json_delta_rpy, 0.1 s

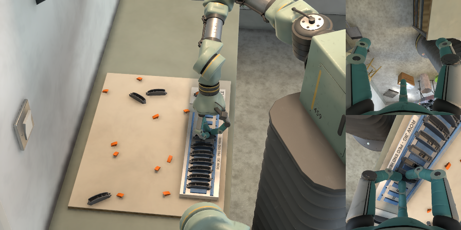R 276 -303 875, 5 23 -97, 91 -41 -5, 12, tips 0 -12 130, 14 6 133, -14 5 133. L 522 292 1106, 0 0 -100, 0 -100 0, 142, tips 0 82 147, 71 -41 147, -71 -41 147. Base. Camera 722 750 2113, -21 -67 -71, -95 31 -1

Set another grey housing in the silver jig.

{"right": {"grip": 0.00}}
